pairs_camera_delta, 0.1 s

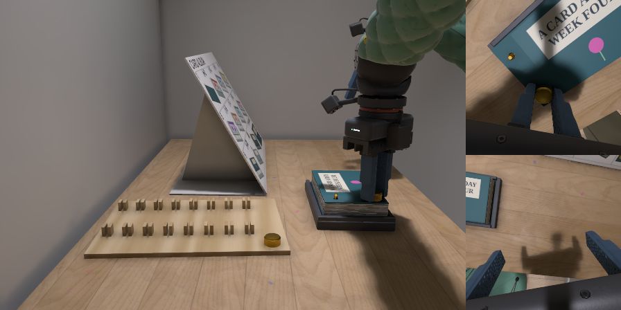R 287 -115 901, -33 90 30, -28 -39 88, 110. L 227 57 666, 1 97 26, 82 -16 56, 23. Base. Camera 1092, -1 -96 -26

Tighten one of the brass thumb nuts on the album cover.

R: position x=+0 y=+0 z=+0 | L: position x=+0 y=+0 z=+0 rotation rx=+0.0 ry=+0.0 rz=-0.1 grip=-23 | base forward=+0 left=+0 turn_left=+0.0
